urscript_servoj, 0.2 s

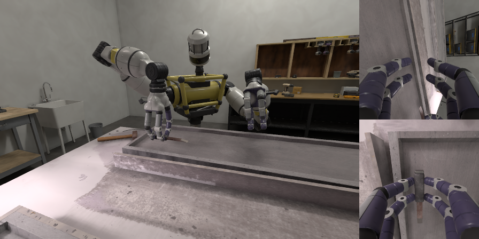R joints -14 131 16 113 -54 76 75, 549 -547 129, -1 -3 -100, -70 71 -1, 25, tips 29 -24 234, 29 26 234, -29 26 234, -29 -24 234. L joints 64 -4 -35 97 -148 90 3, 837 -155 223, 62 -55 -56, 26 -53 81, 47, tips 29 37 234, 29 -36 234, -29 -36 234, -29 36 234. Torso joints 552. Camera 1395 -816 488, -87 40 -30, 43 90 -3
servoj([-0.2425, 2.2818, 0.2866, 1.9725, -0.9512, 1.3238, 1.3056]) # right
rq_move(224) # right
set_thumb([0.029, -0.024, 0.234]) # right
set_index([0.029, 0.026, 0.234]) # right
set_middle([-0.029, 0.026, 0.234]) # right
set_ring([-0.029, -0.024, 0.234]) # right
servoj([1.1129, -0.0654, -0.6169, 1.6845, -2.5765, 1.5630, 0.0537]) # left
rq_move(195) # left
set_thumb([0.029, 0.037, 0.234]) # left
set_index([0.029, -0.036, 0.234]) # left
set_middle([-0.029, -0.036, 0.234]) # left
set_ring([-0.029, 0.036, 0.234]) # left
set_torso([0.552])

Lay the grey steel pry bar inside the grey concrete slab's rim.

servoj([-0.2851, 2.2817, 0.2991, 1.9971, -0.9559, 1.2567, 1.3403]) # right
rq_move(243) # right
set_thumb([0.029, -0.008, 0.227]) # right
set_index([0.029, 0.003, 0.225]) # right
set_middle([-0.029, 0.003, 0.225]) # right
set_ring([-0.029, -0.001, 0.224]) # right
servoj([1.1586, -0.0841, -0.6323, 1.5867, -2.5452, 1.5397, 0.1348]) # left
rq_move(191) # left
set_thumb([0.029, 0.038, 0.235]) # left
set_index([0.029, -0.038, 0.235]) # left
set_middle([-0.029, -0.038, 0.235]) # left
set_ring([-0.029, 0.038, 0.235]) # left
